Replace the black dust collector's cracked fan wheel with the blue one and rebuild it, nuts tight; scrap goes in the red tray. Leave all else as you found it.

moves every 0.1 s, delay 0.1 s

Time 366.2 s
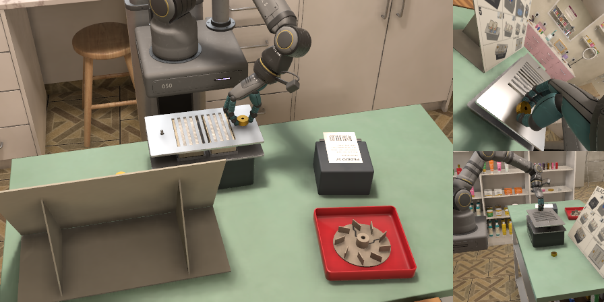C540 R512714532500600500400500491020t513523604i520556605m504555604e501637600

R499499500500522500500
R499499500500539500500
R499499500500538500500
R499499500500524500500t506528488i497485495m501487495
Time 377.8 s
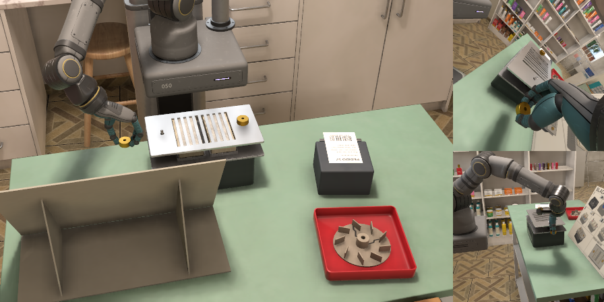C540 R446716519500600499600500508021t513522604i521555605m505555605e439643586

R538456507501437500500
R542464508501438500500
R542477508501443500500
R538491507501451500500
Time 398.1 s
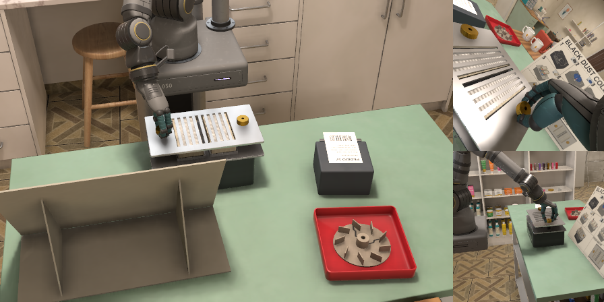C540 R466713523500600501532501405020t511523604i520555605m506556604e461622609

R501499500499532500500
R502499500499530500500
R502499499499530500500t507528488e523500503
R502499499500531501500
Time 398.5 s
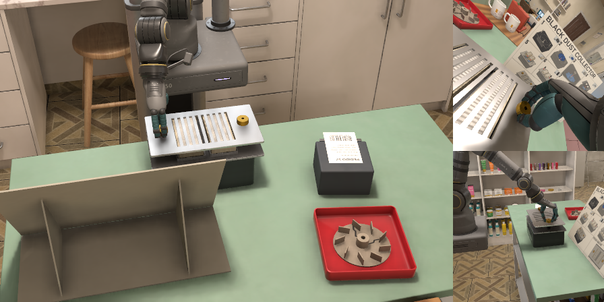C540 R466713523501600501495501400020t511523604i521556605m506556605e467621613

R501499499500532501500
R501499499500533502500
R501499498499536502500
R501499498500548502500
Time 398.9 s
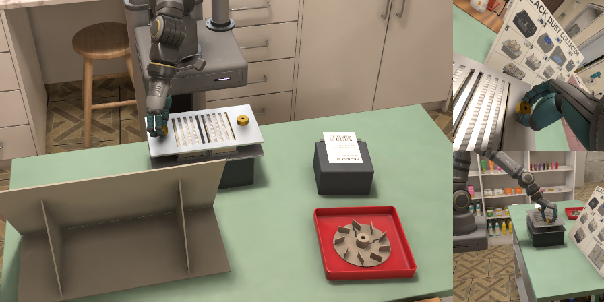C540 R466713523502600501465501406020t512524604i520556605m506556605e474621613

R501498498500561502500
R501498498500572502500
R501498498500577502500
R501499498500579502500
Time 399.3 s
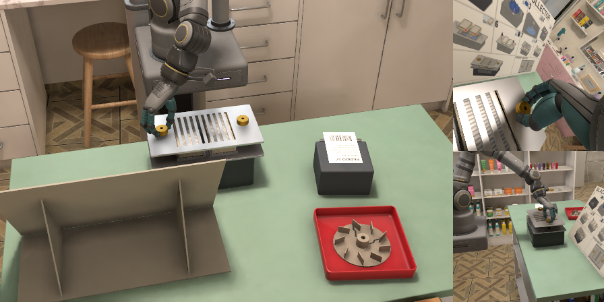C540 R466713523502600500418502443020t513523604i520556605m506555604e485625607

R501499498501579501500
R501499498501579501500
R500499498501579501500
R500499499501579500500
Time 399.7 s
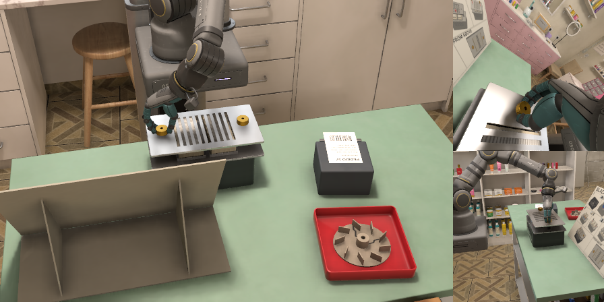C540 R466713523501600499407501536020t512523604i520556605m506555604e495638592

R500499499502575500500
R500499499502554500500
R500499499502531500500
hold
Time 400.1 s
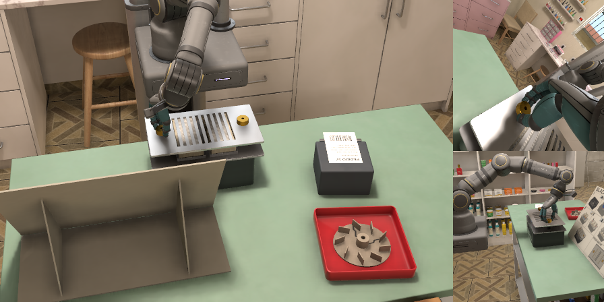C540 R466713523500600499456501590020t512523604i520556605m506555604e491651578

hold
hold
hold
hold
R499499499501498500500t503515496i499492498m499493498
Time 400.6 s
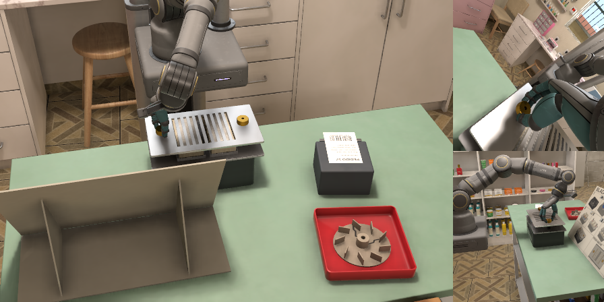C540 R466713523500600499463501593020t513523604i520556605m506555604e489653576

R499499499501495500500t500501500i500499500m500499500
R499499499501486500500t500499500i500501500m500501500
R500499499500474500500t500499500i500502500m501501500
R499499499500455500500t500498500i500502500m500502500
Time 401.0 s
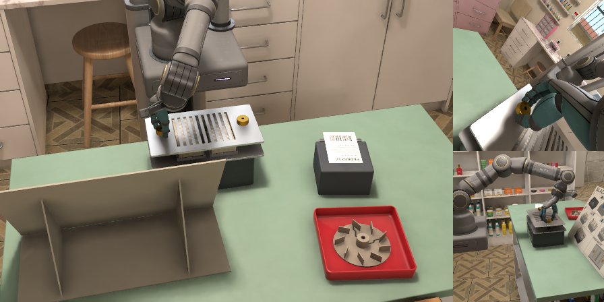C540 R466713523500600500456500590024t512521604i521558605m506557605e490652576

R500499500500439501500t500498500i500502500m500502500
R500499500500427501500t500494500i500505500m500506500
R500499500501422501500i499504500
R501499500501420501500t501496500m500503500
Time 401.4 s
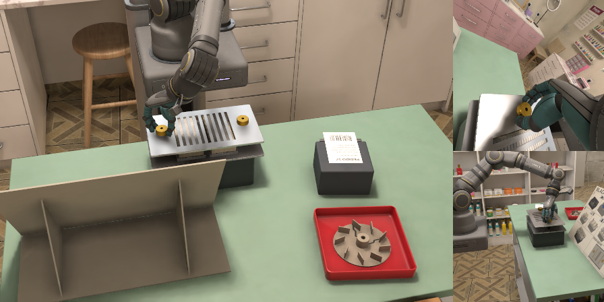C540 R466713522501600499411501546031t512518604i521561605m506562605e495644586

R501499501501419501500
R502500501500419501500
R502500501500420501500
R502501501500425500500
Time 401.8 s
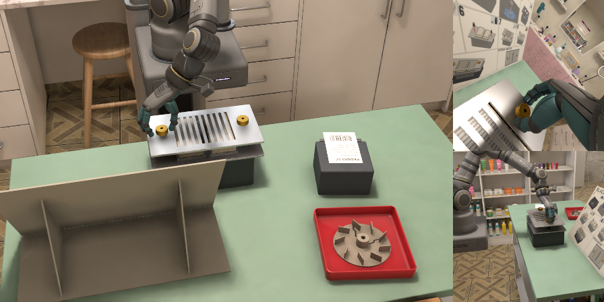C540 R466713522500600500408500462036t513515604i520563605m506563605e491630602

R502501501500431500500
R501500501500439500500
R501499500499450500500
R499498499499460500500
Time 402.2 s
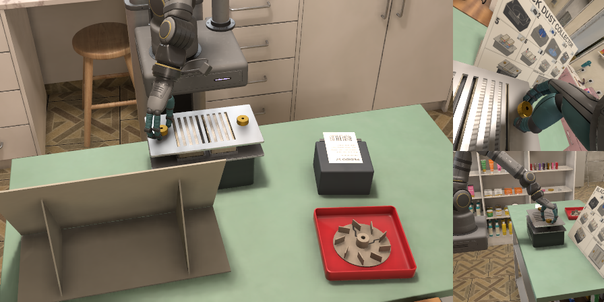C540 R467714523501600502458502409036t513515604i520563605m506563605e477622611

R498498499499466501500
R498498499499469501500
R498498499499469500500
R499498499499466500500
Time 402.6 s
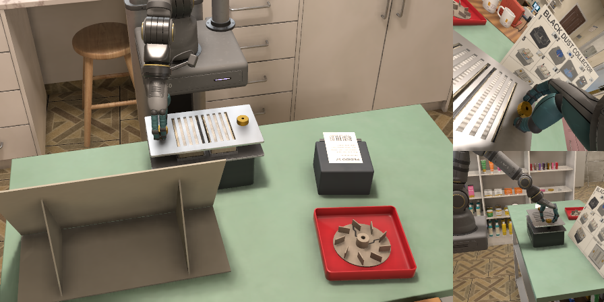C540 R466714523500600501495501400036t513515604i520563605m506563605e469621613

R500498498499463499500
R500498498499461499500
R501498497499456499500
R500498498499445499500
